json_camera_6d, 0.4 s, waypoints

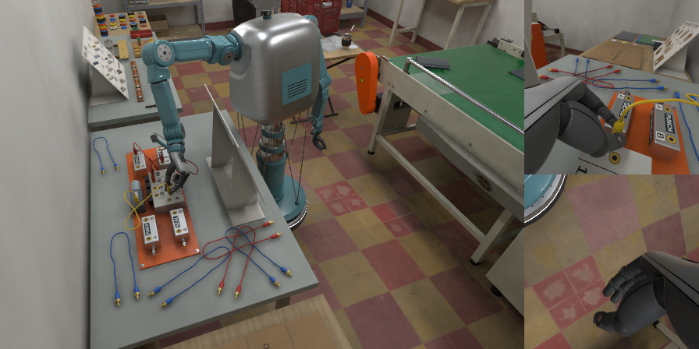R 387 -169 2226, 59 79 18, -39 7 92, 25, tips 15 27 124, 21 67 125, 4 67 126. L -333 55 1265, -43 90 -1, -83 -39 40, 3, tips 13 -34 124, 16 -58 125, 6 -45 63. Base. Camera 1795, 2 -75 -67
{"right": {"position": [0.387, -0.169, 2.226], "rotation": [-0.710, 0.613, -0.348, -0.387, 0.074, 0.919], "gripper": 0.025, "thumb": [0.015, 0.027, 0.124], "index": [0.021, 0.067, 0.125], "middle": [0.004, 0.067, 0.126]}, "left": {"position": [-0.333, 0.055, 1.265], "rotation": [-0.358, -0.177, -0.917, -0.831, -0.388, 0.399], "gripper": 0.003, "thumb": [0.013, -0.034, 0.124], "index": [0.016, -0.058, 0.125], "middle": [0.006, -0.045, 0.063]}, "base": [0.000, 0.000, 0.000]}

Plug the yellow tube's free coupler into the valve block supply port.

{"right": {"position": [0.387, -0.169, 2.226], "rotation": [-0.710, 0.613, -0.348, -0.387, 0.074, 0.919], "gripper": 0.025, "thumb": [0.015, 0.027, 0.124], "index": [0.021, 0.067, 0.125], "middle": [0.004, 0.067, 0.125]}, "left": {"position": [-0.333, 0.054, 1.265], "rotation": [-0.358, -0.177, -0.917, -0.831, -0.388, 0.399], "gripper": 0.000, "thumb": [0.014, -0.041, 0.123], "index": [0.017, -0.050, 0.123], "middle": [0.006, -0.045, 0.063]}, "base": [0.000, 0.000, 0.000]}
